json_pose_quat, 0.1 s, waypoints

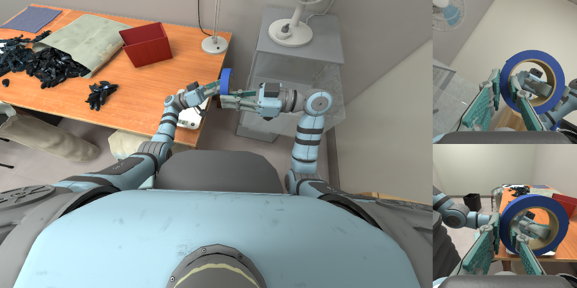R 376 -21 317, 17 97 -17, 99 -17 -1, 15. L 458 -17 288, 2 -89 46, -84 23 48, 15. Camera 79 2 655, 40 1 -92, 4 -100 0
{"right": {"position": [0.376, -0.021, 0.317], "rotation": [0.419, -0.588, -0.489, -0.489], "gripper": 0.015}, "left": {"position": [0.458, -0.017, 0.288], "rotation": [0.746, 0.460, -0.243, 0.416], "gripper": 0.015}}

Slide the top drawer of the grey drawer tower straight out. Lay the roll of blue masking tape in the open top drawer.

{"right": {"position": [0.376, -0.020, 0.317], "rotation": [0.411, -0.587, -0.494, -0.491], "gripper": 0.000}, "left": {"position": [0.456, -0.017, 0.287], "rotation": [0.747, 0.464, -0.242, 0.411], "gripper": 0.050}}
